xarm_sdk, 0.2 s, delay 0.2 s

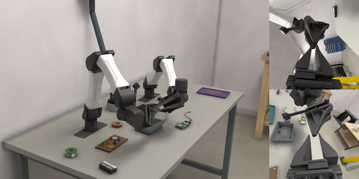R 394 -260 172, 39 86 -33, 83 -18 53, 28. L 399 -241 169, -1 -100 7, 52 -6 -85, 13. Camera 1037 -1504 720, -49 81 -31, 85 52 2
right.set_servo_cartesian([393.7, -260.4, 172.2, 122.1, -51.6, 129.3])
right.set_gripper_position(321)
left.set_servo_cartesian([398.6, -240.7, 168.8, -85.4, 31.4, -178.1])
left.set_gripper_position(146)

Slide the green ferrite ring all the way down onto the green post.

right.set_servo_cartesian([393.0, -259.3, 172.5, 122.0, -51.5, 129.6])
right.set_gripper_position(253)
left.set_servo_cartesian([398.6, -240.7, 168.8, -85.5, 31.4, -178.1])
left.set_gripper_position(115)
